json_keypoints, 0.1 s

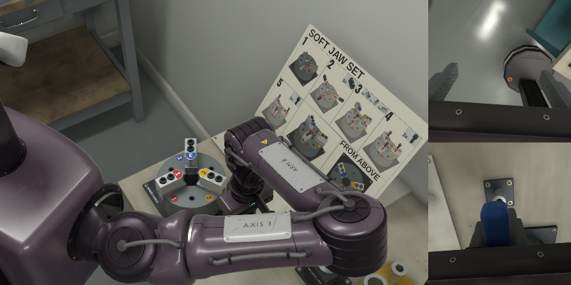R 361 -260 961, 0 0 -100, -89 46 0, 19. L 495 346 1214, 0 0 -100, 0 -100 0, 110. Base. Camera -191 -500 1973, 55 31 -78, 51 -86 1
{"right": {"points": [360.9, -259.7, 1080.7, 378.7, -269.2, 960.8, 343.8, -251.3, 960.6]}, "left": {"points": [495.2, 345.6, 1334.1, 495.0, 280.6, 1214.1, 495.0, 410.6, 1214.0]}, "base": [0.0, 0.0, 0.000]}

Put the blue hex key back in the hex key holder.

{"right": {"points": [361.3, -259.0, 1066.1, 370.7, -264.1, 946.2, 352.8, -254.9, 946.1]}, "left": {"points": [495.5, 345.9, 1333.9, 495.2, 280.8, 1214.0, 495.2, 410.8, 1213.8]}}
